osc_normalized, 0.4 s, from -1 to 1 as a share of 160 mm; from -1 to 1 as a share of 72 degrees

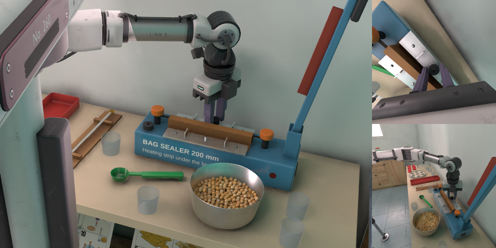R 741 -373 95, 7 -3 -100, 75 -66 7, 28. Base. Camera -300 -310 710, 85 0 -52, 4 -100 7

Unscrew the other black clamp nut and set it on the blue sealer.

[0.003, -0.005, 0.006, 0.053, -0.016, -0.630, 0.48, 0.000, 0.000, 0.000]
